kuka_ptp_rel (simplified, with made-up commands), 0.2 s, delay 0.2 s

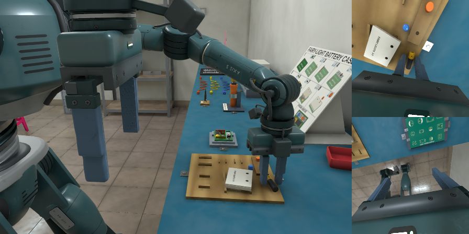R joints -19 130 28 129 122 -70 50, 331 -252 1045, 0 0 -100, 0 -100 0, 110. L joints 85 2 -111 46 -78 71 -38, 582 41 826, 0 0 -100, 99 16 0, 24. Torso joints 382. Base. Camera 432 -526 1172, -11 94 -33, 99 11 -2

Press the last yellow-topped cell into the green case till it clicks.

L: GRIP(9.0)
